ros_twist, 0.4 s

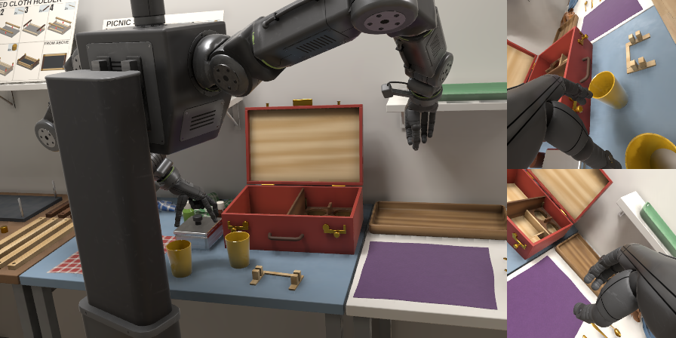R 384 -409 1143, 0 0 -100, 86 51 0, 27, tips 13 19 104, 18 59 105, 4 59 105, -11 59 102, -23 61 92. L 210 103 931, 1 0 -100, -74 67 -1, 81, tips 12 9 104, 20 -89 105, 5 -88 105, -8 -34 55, -18 -33 50. Base. Camera -725 -876 1468, 74 61 -29, 61 -78 -8

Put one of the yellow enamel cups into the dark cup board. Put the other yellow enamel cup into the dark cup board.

right_twist: {linear: {x: -0.001, y: 0.000, z: 0.000}, angular: {x: 0.00, y: 0.00, z: 0.00}}
right_gripper: {position: 0.027}
right_thumb: {thumb_x: 0.000, thumb_y: 0.000, thumb_z: 0.000}
right_index: {index_x: 0.000, index_y: 0.000, index_z: 0.000}
right_middle: {middle_x: 0.000, middle_y: 0.000, middle_z: 0.000}
right_ring: {ring_x: 0.000, ring_y: 0.000, ring_z: 0.000}
right_little: {little_x: 0.000, little_y: 0.000, little_z: 0.000}
left_twist: {linear: {x: -0.079, y: 0.029, z: -0.023}, angular: {x: 0.00, y: 0.00, z: 0.00}}
left_gripper: {position: 0.081}
left_thumb: {thumb_x: 0.000, thumb_y: 0.000, thumb_z: 0.000}
left_index: {index_x: 0.000, index_y: 0.000, index_z: 0.000}
left_middle: {middle_x: 0.000, middle_y: 0.000, middle_z: 0.000}
left_ring: {ring_x: 0.000, ring_y: 0.000, ring_z: 0.000}
left_little: {little_x: 0.000, little_y: 0.000, little_z: 0.000}
cmd_vel: {linear: {x: 0.000, y: 0.000}, angular: {z: 0.000}}
